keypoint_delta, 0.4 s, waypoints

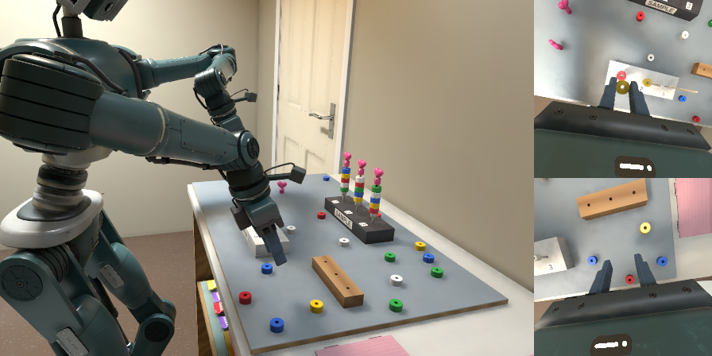R 24 350 640, 34 93 11, 30 0 -95, 40. L -52 265 977, 39 91 13, 31 1 -95, 22. Base. Camera 460, 1 31 95, 100 -2 0

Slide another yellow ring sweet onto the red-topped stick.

R497559411514495504514494504 L500500500498500505501500496 B500500500
